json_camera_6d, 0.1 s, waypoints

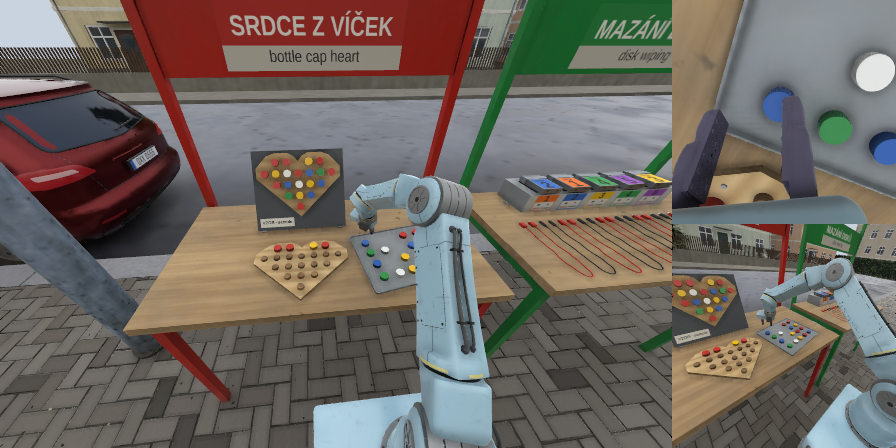R 141 28 907, 23 58 78, 77 38 -51, 41. Base. Camera 658, 0 -79 -62
{"arm": {"position": [0.141, 0.028, 0.907], "rotation": [0.596, -0.719, 0.359, 0.770, 0.385, -0.508], "gripper": 0.041}, "base": [0.000, 0.000, 0.000]}

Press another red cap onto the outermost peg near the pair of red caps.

{"arm": {"position": [0.239, 0.017, 0.925], "rotation": [0.595, -0.720, 0.356, 0.769, 0.384, -0.511], "gripper": 0.041}, "base": [0.001, 0.000, 0.000]}
